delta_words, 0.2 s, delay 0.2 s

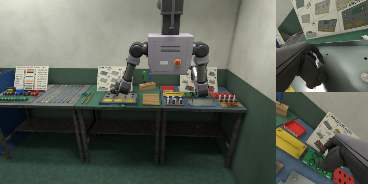R 545 592 1656, 0 100 0, 6 0 100, 3, tips 15 33 124, 22 60 126, 5 43 75, -11 40 66, -27 38 60. L -250 797 1725, -1 100 3, 66 3 -75, 2, tips 14 -34 106, 22 -58 108, 5 -45 63, -12 -43 56, -28 -40 51. Base. Camera 1599, 0 40 92, 100 1 0

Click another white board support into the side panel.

R right 0 open 1t500500500i500501500m500500500r500500500l500500500 L left 1 up 30 tipaway 0 open 6t500504501i500496500m500500502r500501502l500501502 B500500500
